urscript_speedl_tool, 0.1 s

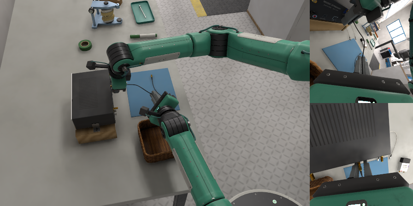R -151 803 679, -19 96 20, -17 -23 96, 14. L -5 798 640, -32 31 90, 57 -69 44, 1. Camera 907, 0 80 60, 100 0 0

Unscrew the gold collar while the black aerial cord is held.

speedl(in_tool([0.006, -0.024, -0.020, 0.00, 0.00, 0.00]), a=5) # right
rq_move(224) # right
speedl(in_tool([0.000, -0.001, -0.001, 0.00, 0.00, 0.00]), a=5) # left
rq_move(255) # left
